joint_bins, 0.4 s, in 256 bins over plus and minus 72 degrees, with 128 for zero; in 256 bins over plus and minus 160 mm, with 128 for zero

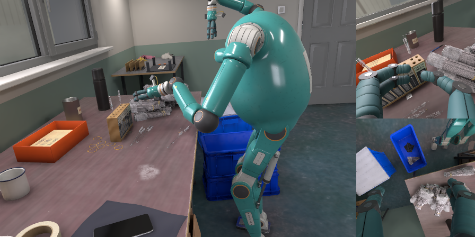R joints -28 103 69 108 113 -112 -63, 298 -451 1141, 0 0 -100, 0 100 0, 126, tips 0 -75 146, 12 74 147, -12 74 147. L joints 29 35 -32 121 -13 -60 123, 555 155 908, 94 -11 -32, -22 -92 -32, 18, tips 0 18 129, 12 -17 131, -12 -17 131. Torso joints 465. Base. Camera -89 1319 1273, 33 -88 -35, -94 -32 -8

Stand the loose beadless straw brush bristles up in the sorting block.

128 128 128 128 128 128 128 255 128 128 128 128 128 128 128 128 128 142 152 120 131 179 121 103 36 128 128 128 128 128 128 128 128 128 128 128 128 128
